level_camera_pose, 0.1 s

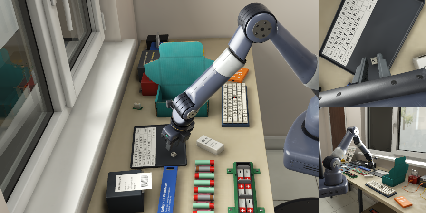R -41 1010 1296, -25 92 29, 74 -1 67, 23. Base. Camera 1057, -5 54 84, 100 9 0
R490752574475592529574499567023 B500500500

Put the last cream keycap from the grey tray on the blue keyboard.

R489754574474592529574499567023
